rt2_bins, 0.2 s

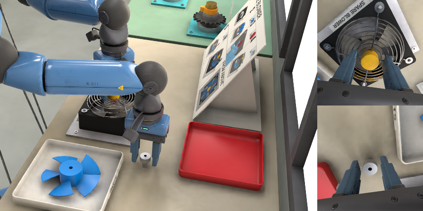R 453 -201 29, 0 0 -100, -97 23 0, 40. L 363 -20 92, 0 0 -100, 83 55 0, 51. Base. Camera 435 -988 746, 4 81 -58, 100 -1 6

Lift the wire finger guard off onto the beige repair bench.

0 128 128 128 128 128 128 147 128 128 128 128 128 128 226 128 128 128
